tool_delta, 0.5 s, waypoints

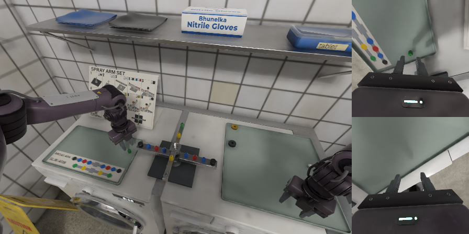R 400 599 187, 0 100 0, 70 0 -71, 55. L -229 614 457, 1 100 -1, 67 0 74, 30. Base. Camera 676, 0 69 73, 100 0 0

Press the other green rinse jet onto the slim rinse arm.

R500500500500500500500 L500500511499501498500
